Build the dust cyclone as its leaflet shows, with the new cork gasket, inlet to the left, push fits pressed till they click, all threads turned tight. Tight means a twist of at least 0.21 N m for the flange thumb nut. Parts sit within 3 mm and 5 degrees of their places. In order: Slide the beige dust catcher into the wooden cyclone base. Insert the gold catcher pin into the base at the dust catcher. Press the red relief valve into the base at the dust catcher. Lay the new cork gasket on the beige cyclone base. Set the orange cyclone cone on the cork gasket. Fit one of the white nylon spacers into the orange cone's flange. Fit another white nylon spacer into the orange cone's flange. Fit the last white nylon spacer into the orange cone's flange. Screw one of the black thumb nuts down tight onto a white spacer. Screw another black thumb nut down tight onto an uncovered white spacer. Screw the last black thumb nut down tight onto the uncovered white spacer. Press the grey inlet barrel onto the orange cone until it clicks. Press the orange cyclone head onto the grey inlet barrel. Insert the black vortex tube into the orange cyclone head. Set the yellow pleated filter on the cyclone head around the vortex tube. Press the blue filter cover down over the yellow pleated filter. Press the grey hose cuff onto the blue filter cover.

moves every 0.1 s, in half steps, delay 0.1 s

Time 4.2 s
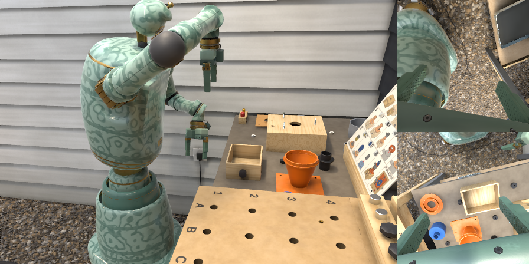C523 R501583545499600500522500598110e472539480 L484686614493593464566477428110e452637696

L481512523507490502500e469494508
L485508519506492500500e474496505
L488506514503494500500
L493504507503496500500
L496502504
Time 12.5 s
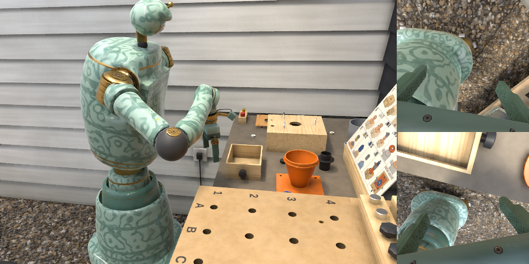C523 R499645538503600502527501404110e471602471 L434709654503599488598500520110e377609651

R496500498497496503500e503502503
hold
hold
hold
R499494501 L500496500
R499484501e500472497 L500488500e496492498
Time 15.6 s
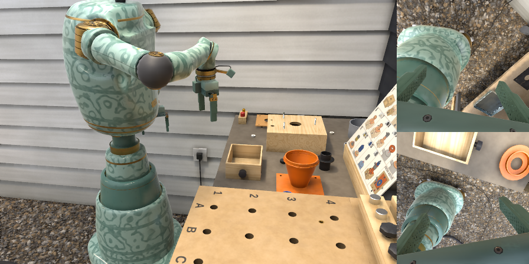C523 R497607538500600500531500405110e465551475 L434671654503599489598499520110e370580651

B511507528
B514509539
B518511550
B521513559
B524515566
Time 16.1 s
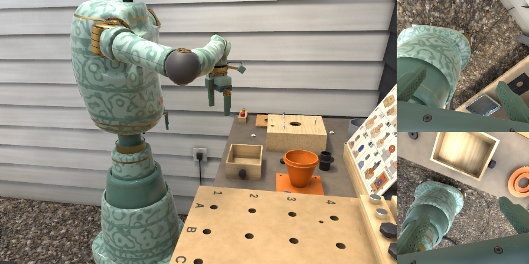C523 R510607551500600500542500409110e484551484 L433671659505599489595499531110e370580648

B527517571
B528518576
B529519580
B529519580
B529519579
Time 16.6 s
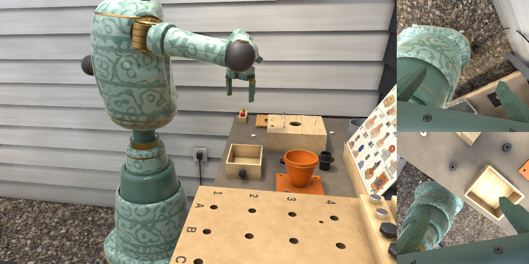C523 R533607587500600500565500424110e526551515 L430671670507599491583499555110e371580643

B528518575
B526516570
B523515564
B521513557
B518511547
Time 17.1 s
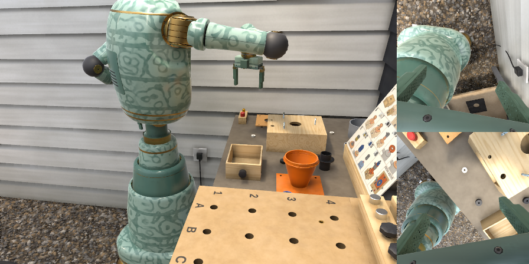C523 R545607627500600500583500444110e557551556 L423671680509599493565499576110e375580638

B514508537
B509506525
B505503514
hold
hold
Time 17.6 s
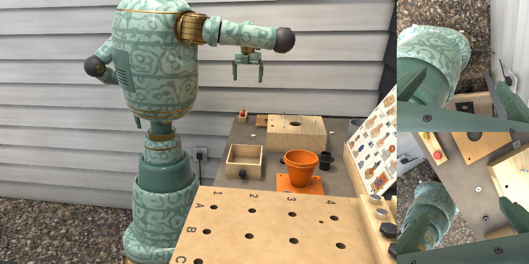C523 R547607647500600500589500455110e568551578 L420671684510599494555499583110e377580636

hold
hold
hold
R503524492504504499491
R506552480510508496474
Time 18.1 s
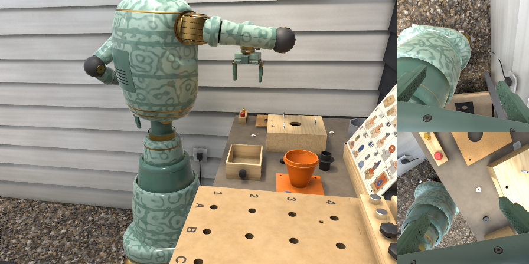C523 R547607646500600500589500454110e568551577 L420671684510599494555499583110e377580636

R509578472514512492500
R511596465517516489484
R512604464519518488500
R512606464519518488483
R514606462519516488500
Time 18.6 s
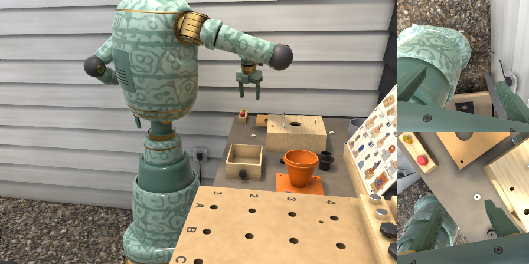C523 R549629639508599512583500444068e562565563 L420671684510599494556499583110e377580636

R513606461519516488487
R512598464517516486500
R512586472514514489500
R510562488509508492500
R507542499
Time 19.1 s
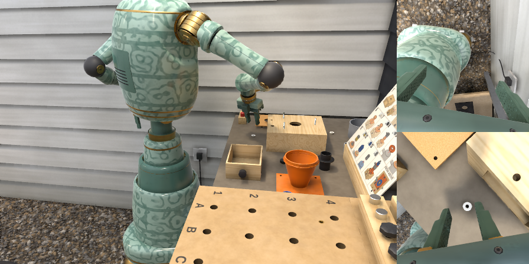C523 R552655629521595524575500433038e552577550 L420670684510599494556499583110e377580636

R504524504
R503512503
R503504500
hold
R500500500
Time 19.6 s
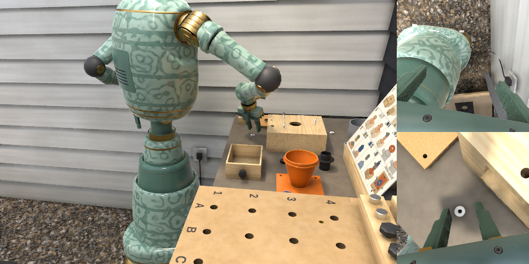C523 R554662629523594525574500432038e551580551 L420671684510599494556499583110e377580636

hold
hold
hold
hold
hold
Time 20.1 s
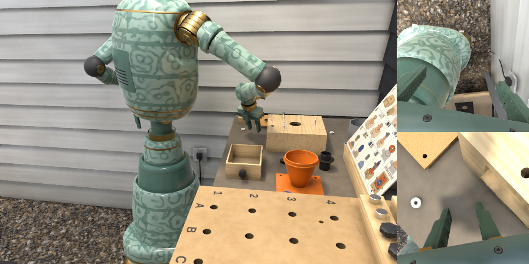C523 R554662629523594525574500432038e551580551 L420671684510599494556499583110e377580636

R488502522
R476504542501500501500
R473504544
R479502533
R485502522
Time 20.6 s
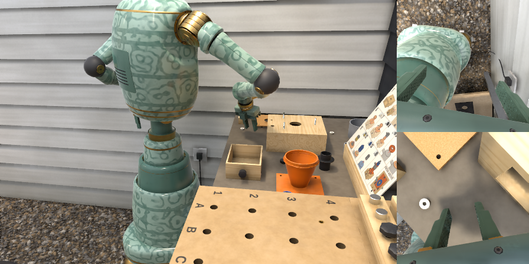C523 R550663637523594526574501432038e550584558 L420671684510599494556499583110e377580636

R493500513
R497500506
hold
hold
R485500525
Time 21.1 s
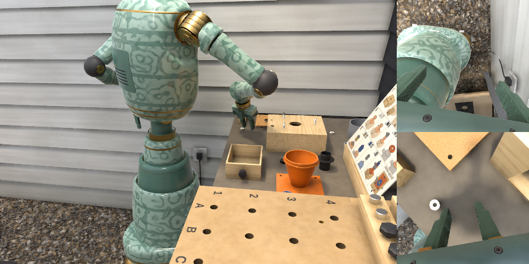C523 R548663639523594526574501432038e550585560 L420671684510599494556499583110e377580636

R473500550
R473498556499500499500
R480498540
R486498526
R492500515
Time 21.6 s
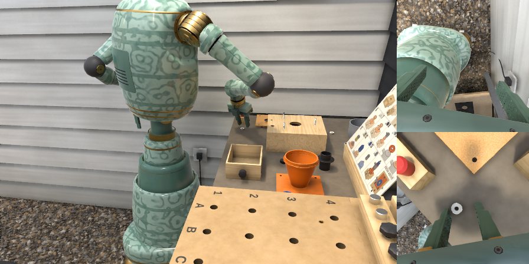C523 R543663649523594525574500432038e549589569 L420671684510599494556499583110e377580636

R497500508
hold
hold
hold
R500502500
R500506500
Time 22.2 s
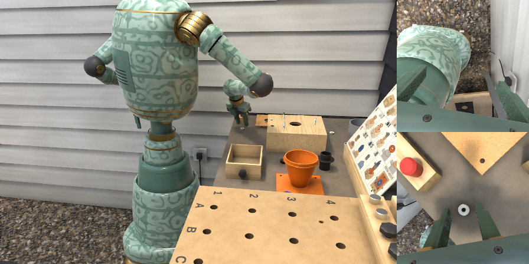C523 R542663651523594525574500432038e549590572 L420671684510599494556499583110e377580636

R499510501501500501500
R499510501
R500510500
R500510500
R500512500
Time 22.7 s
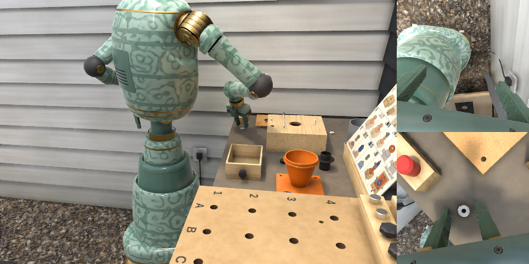C523 R542666651523594526574500432038e548591572 L420671684510599494556499583110e377580636

R499512499
R499510499
R500508500
R500508500
R500508500
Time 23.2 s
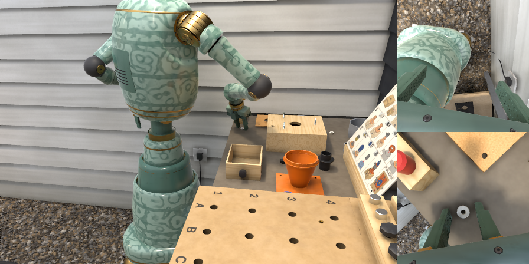C523 R542669651523594526574500432038e547592572 L420671684510599494556499583110e377580636

R500508500
R500500500
hold
hold
hold
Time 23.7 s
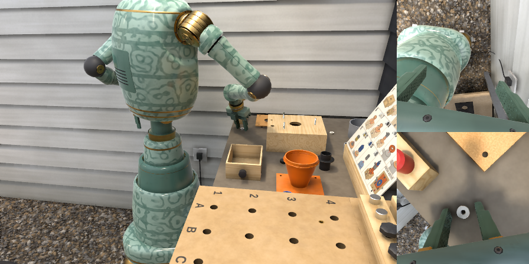C523 R542669651523594525574500433038e547592572 L420671684510599494556499583110e377580636

hold
hold
R501500501500500500462
hold
hold
hold
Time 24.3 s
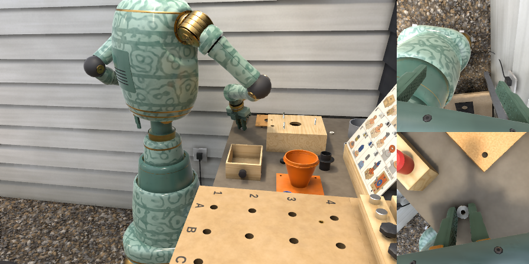C523 R542669651523594525574500432018e547592573 L420671684510599494556499583110e377580636

hold
hold
R501482499500506500500
R504468499500518500500
R506474497500540500500
R504490496499562501500
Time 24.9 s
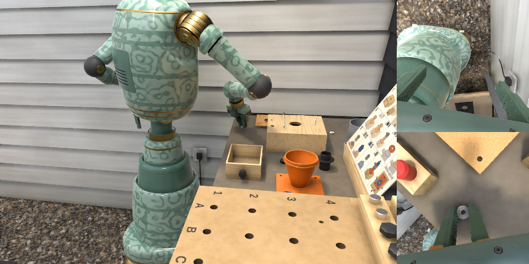C523 R543665651525594523567500426018e547592572 L420670684510599494556499583110e377580636

R504496496499578501500
R506496495499586501500
R506496492499590499500
R504496493499592499500
R503496494497590500500
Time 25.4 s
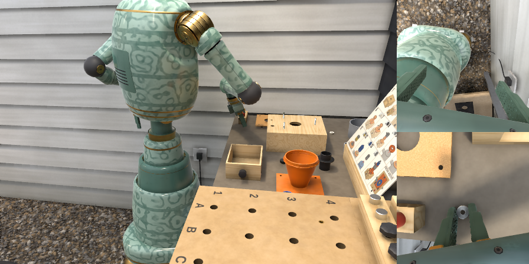C523 R544664650534594500498501400018e539600579 L420670684510599494556499583110e377580636

R502496493499590501500
R500498494500590500500
R500498494500592500500
R497496494499590501500
R497496497499590501500
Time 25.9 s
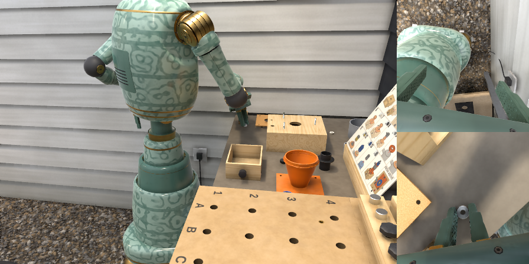C523 R545663648522594475424500435018e527606590 L420671684510599494556499583110e377580636

R497498497497590500500
R496496498499590499500
R496496498500590500500
R497496500500590500500
R497496503499590501500e485498522
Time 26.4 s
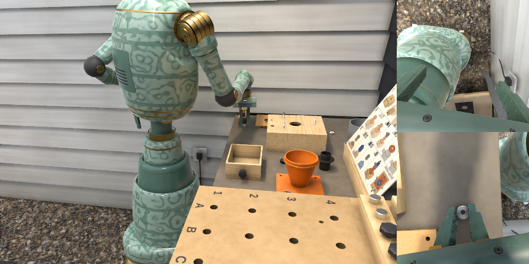C523 R544662648495594466401500513018e518608600 L420671684510599494556499583110e377580636

R497498506499590501500
R497498506500590500500
R497498506500590500500
R498498507500590500500
R500498508500590500500
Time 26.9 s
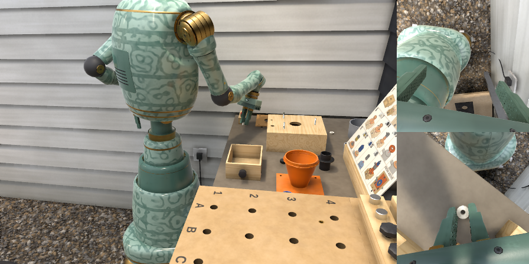C523 R543662649471594481444500583018e514609604 L420671684510599494556499583110e377580636

R501498507500584500500
R501498507500578500500
R500500506499566501500
R501502504500554500500e485508487
R498514504500532500500
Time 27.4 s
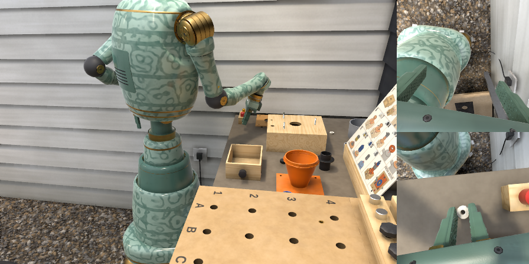C523 R543662651466594504512500599018e508611602 L420671684510599494556499583110e377580636

R494526503500512500500
R494522503
R494512503
hold
R500502500
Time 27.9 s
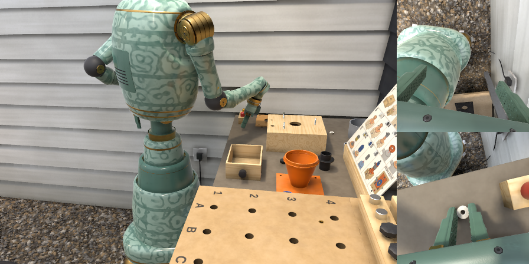C523 R542666652467594507521500598018e507612600 L420671684510599494556499583110e377580636

R500500500500502500500
R500500500
hold
hold
R500502500
R500508500
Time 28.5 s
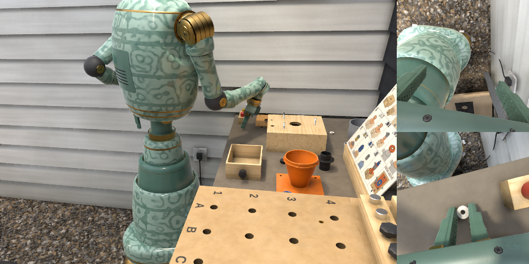C523 R542666652467594507522500598018e507612600 L420671684510599494556499583110e377580636

R500510500
R501508501
R500504500
R500502500
hold
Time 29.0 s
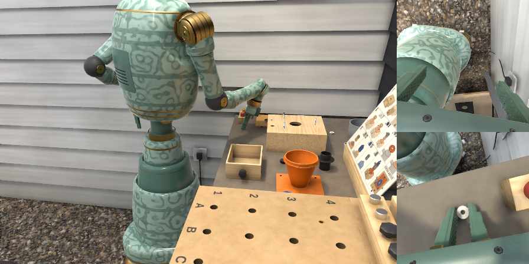C523 R542668652467594507522500598018e508612599 L420671684510599494556499583110e377580636

hold
R500500500500500500511
hold
hold
hold
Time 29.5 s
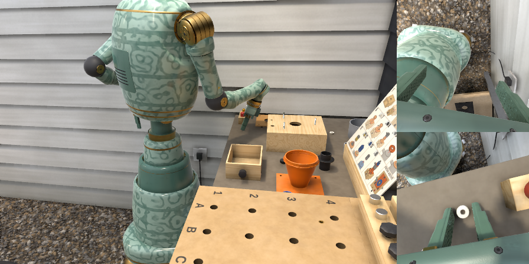C523 R542669652467594507522500598029e508612599 L420671684510599494556499583110e377580636

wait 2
R506478483501494499500
R512458464500484497500
R514456424499466493500
R510464389499450487503e481516439
R510466370500442486500e500516392
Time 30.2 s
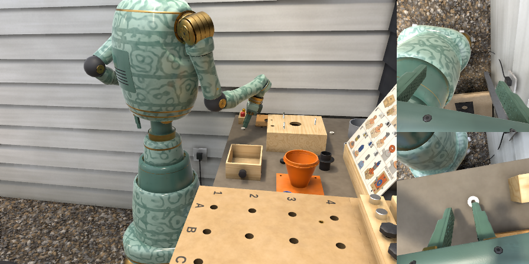C523 R544662644468595503510500600029e506613596 L420671684510599494556499583110e377580636

R510466370500440486500e534502352
R510468370502440487500e550480332
R507468370503438489500e548456329
R505466371505438490500e536438334
R505466371505440490500e512430349
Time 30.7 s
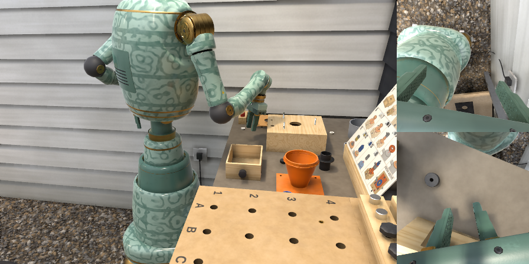C523 R546652607485598492452500588032e513607550 L420670684510599494556499583110e377580636

R507470370507440490500
R508476371509440492500
R508484369509440492500e415452415
R508492371509442492500e406458435
R505498377507446493500e409462453
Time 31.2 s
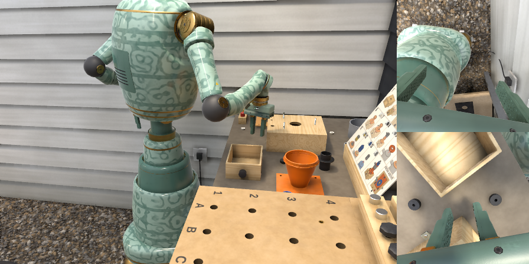C523 R548645577496600495416499554032e501595527 L420671684510599494556499583110e377580636

R505502391506454495500e424470472
R504516431503470497500
R501528469501486499500
R500524489
R500514494
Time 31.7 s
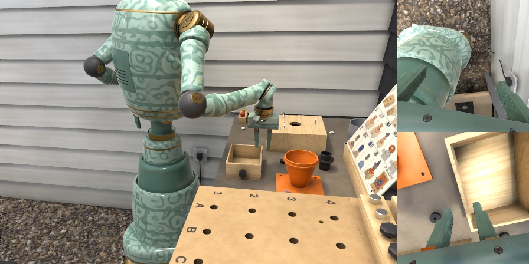C523 R549648554500600501402500522032e485590521 L420671684510599494555499583110e377580636

hold
hold
hold
R496514501500498500500
R494528503500496500500
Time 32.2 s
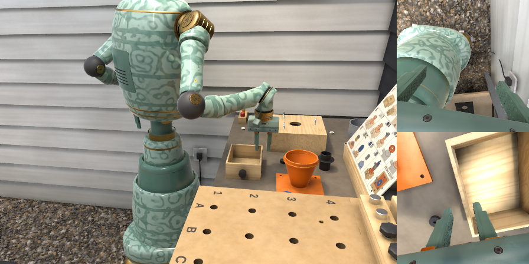C523 R549650554500600500402500522032e484591522 L420670684510599494556499583110e377580636

R494536503
R499536501
R500536500e492518518
R500530500
R500518500
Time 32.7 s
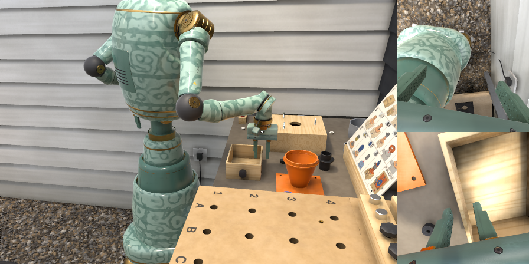C523 R548660554500600500402500520032e482595526 L420671684510599494556499583110e377580636

hold
hold
R500498500499500499467
hold
hold
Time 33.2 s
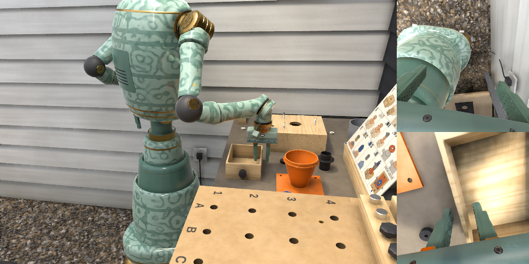C523 R548661554500600500402500520011e482595526 L420670684510599494556499583110e377580636

hold
R500500500500500500500
hold
hold
R496480507500506500500
R491458520500514500500
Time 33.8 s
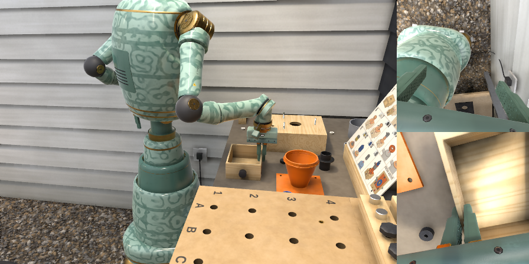C523 R548661554500600500402500520005e482595526 L420671684510599494556499583110e377580636

R479450547500532500500e496506507
R468454577500552503500e496522525
R462454596500566503500e502532537
R459452605501570501500e509536544
R457450606501572501500e514540550
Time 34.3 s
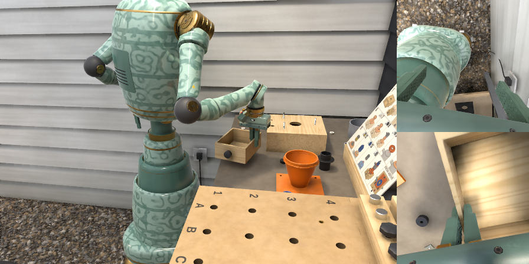C523 R541649571501600499419501559005e481601533 L420671684510599494556499583110e377580636

R460450606503572503500e525540556
R473458602503570503500e552534550
R488462602503568503500e601514523
R511470599503566503500e650492507
R537480597503566503500e671478521
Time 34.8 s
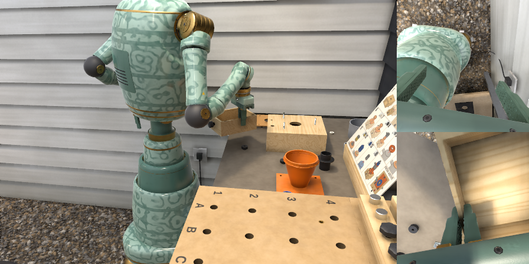C523 R534638596501600500466501594005e493607542 L420671684510599494556499583110e377580636

R552490588503562503500e650474537
R556492574503552503500e612476543
R544498552503538503500e568482535
R525508529504522502500e526494519
R510512513503510500500e504500504
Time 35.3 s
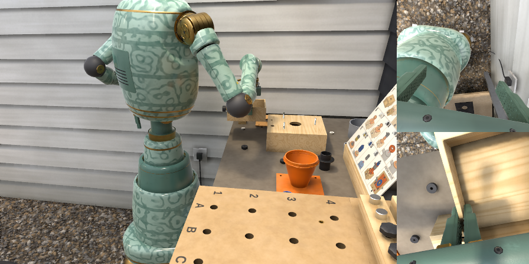C523 R547637617500600499519501598005e527601551 L420670684510599494556499583110e377580636

R504510507e506498500
Re506496497
R501500501
hold
hold
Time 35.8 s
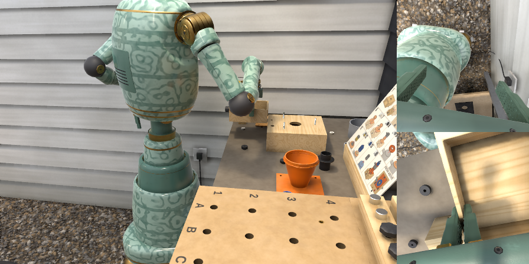C523 R548639618500600499521501598005e528601551 L420670684510599494556499583110e377580636

R495514486504498504500
R488532470505496509500
R486546459504496510500
R483550456504494510500
R484548457505494511500
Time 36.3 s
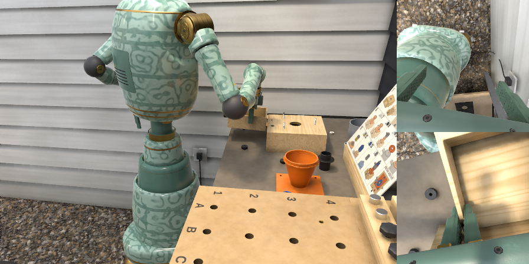C523 R545647612494600502518499598005e522602546 L420670684510599494556499583110e377580636

R486542464504496510500
R492536477503498506500
R499528490
R501514499
hold
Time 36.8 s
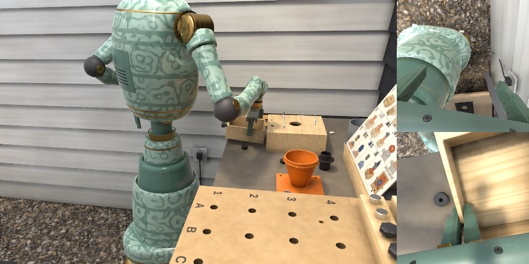C523 R543657605488599504515498599005e514602540 L420671684510599494556499583110e377580636

R500498500
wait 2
R504498499501498501500
R507498499
R510498499
R510496496499500501500
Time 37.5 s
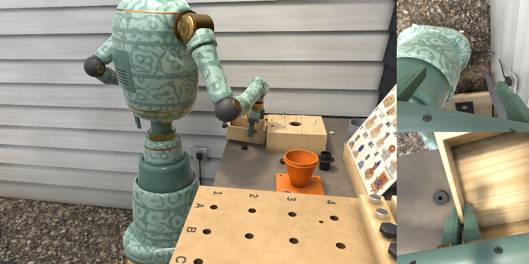C523 R544657605487599504515498599005e515602540 L420671684510599494556499583110e377580636

R509494495
R506494495
R502494496501500499500
R502494496500500497500
R503498497500502494500
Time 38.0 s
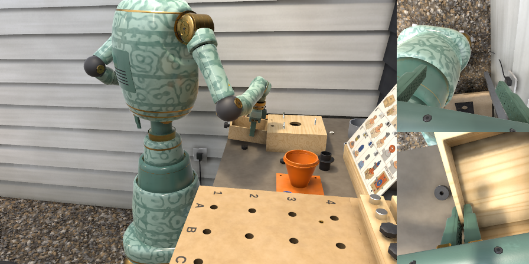C523 R546656603487599503515499599005e516601540 L420671684510599494556499583110e377580636

R503500500500504494500
R501500501500504494500
R503500503502504493500
R503502503502504493500
R504500502502504493500
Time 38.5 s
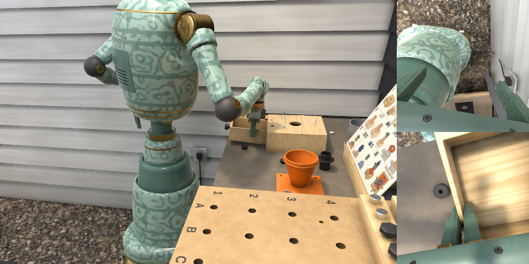C523 R547657603493600502518499598005e514602540 L420670684510599494556499583110e377580636

R504500502500504492500
R504500502500504492500
R504500502502504493500
R507500502502504496500
R508500500
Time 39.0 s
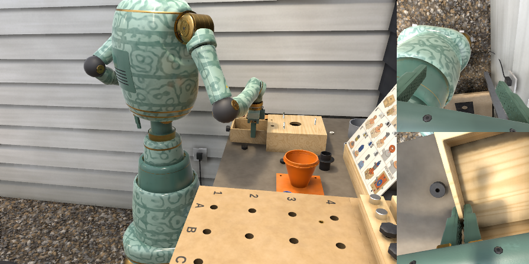C523 R548658604499600501521499598005e513602540 L420670684510599494556499583110e377580636

R508498500
R510498499501500499500e498504504
R511498500e498504504
R511498500
R510498499
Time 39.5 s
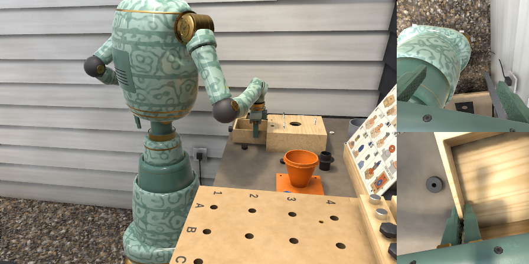C523 R550659603500600501521499598005e513603541 L420670684510599494556499583110e377580636

R510498499
R510498499
R510498499
R511498498
R511496498
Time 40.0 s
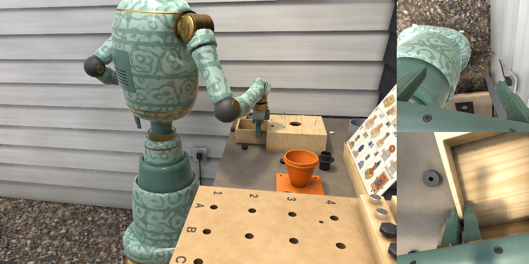C523 R553659603500600501521499598005e514603542 L420671684510599494556499583110e377580636

R510496499
R510498499
R510498499
R511498498
R511498498
